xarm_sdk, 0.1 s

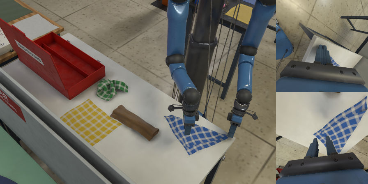R 499 -149 131, 9 5 -99, -100 4 -9, 28. L 448 109 25, 45 -18 -88, 82 -32 48, 2. Base. Camera 1374 -416 1305, -69 1 -72, -1 100 3
right.set_servo_cartesian([499.4, -148.9, 131.1, -174.9, 2.9, -92.2])
right.set_gripper_position(250)
left.set_servo_cartesian([447.9, 108.5, 25.3, 151.3, 0.0, 68.5])
left.set_gripper_position(20)
base.move(0.0, 0.0, 0.0)

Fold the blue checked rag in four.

right.set_servo_cartesian([505.6, -145.5, 121.2, -175.4, 2.6, -84.1])
left.set_servo_cartesian([447.8, 108.4, 25.4, 151.3, 0.0, 68.6])
left.set_gripper_position(0)
base.move(-0.1, -0.1, 0.0)
